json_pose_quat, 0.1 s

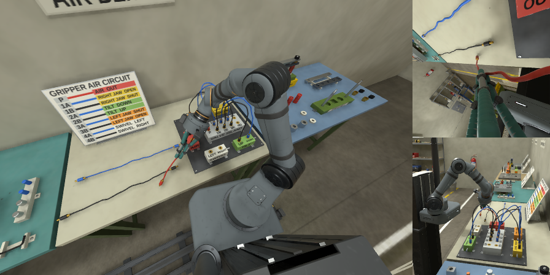R 328 212 145, -36 60 -71, 37 -61 -70, 7. Base. Head -13 55. Camera 11 153 713, 56 -13 -82, -22 -98 0
{"arm": {"position": [0.328, 0.212, 0.145], "rotation": [0.365, -0.892, -0.250, 0.098], "gripper": 0.007}, "base": [0.000, 0.000, 0.000], "head": [-0.221, 0.961]}

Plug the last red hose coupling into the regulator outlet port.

{"arm": {"position": [0.335, 0.199, 0.129], "rotation": [0.348, -0.899, -0.247, 0.092], "gripper": 0.000}}
